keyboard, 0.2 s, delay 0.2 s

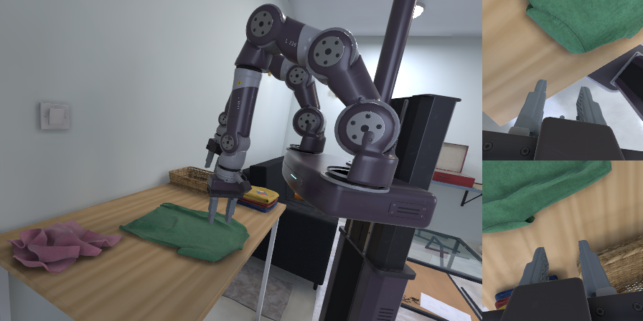R -93 250 1004, -19 98 9, -85 -21 48, 40. L -19 297 617, -6 100 4, 94 5 35, 40. Base. Camera 463, 3 19 98, 99 -14 0

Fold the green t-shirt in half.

B 0 -29 5.1
